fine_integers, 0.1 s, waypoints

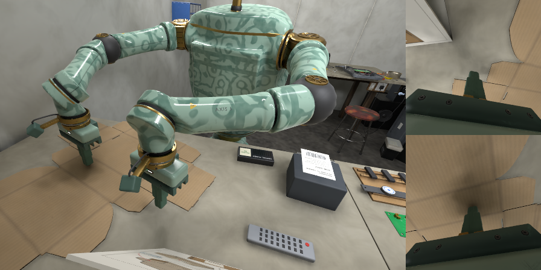R 622 -151 25, 0 -2 -100, 5 -100 2, 0. L 611 129 47, 0 -1 -100, 4 -100 1, 0. Base. Camera 819 359 414, -72 -46 -53, -57 82 6
62157,-15069,2470,31244,707,-25,0,61058,12942,4653,31329,678,22,0,0,0,0

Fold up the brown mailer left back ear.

62638,-18170,2698,31254,607,-49,0,61103,10104,2684,31328,516,-7,0,-46,-31,1
